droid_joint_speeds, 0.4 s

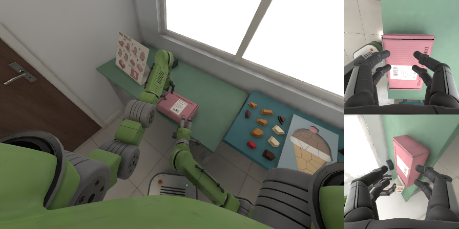R joints -56 -34 23 118 102 85 44, 426 -25 952, 90 -3 -44, -43 19 -88, 59, tips 18 -37 146, 18 38 146, -18 37 146, -18 -37 147. L joints -10 30 48 25 133 130 -68, 635 103 955, 0 0 -100, 86 -51 0, 50, tips 18 33 146, 18 -33 147, -18 -33 147, -18 34 147. Torso joints 729. Base. Head 6 58. Camera 102 8 1561, 53 6 -85, 11 -99 0

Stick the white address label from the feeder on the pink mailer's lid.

[0.00, 0.00, 0.00, 0.00, 0.00, 0.00, 0.00, 0.53, 0.000, 0.000, 0.000, 0.000, 0.000, 0.000, 0.000, 0.000, 0.000, 0.000, 0.000, 0.000, -0.28, -0.04, -0.14, 0.13, 0.05, -0.09, 0.35, 0.81, 0.000, -0.024, -0.005, 0.000, 0.033, -0.008, 0.000, 0.032, -0.010, 0.000, -0.030, -0.008, 0.000, 0.000, 0.000, 0.000, 0.00, 0.00]
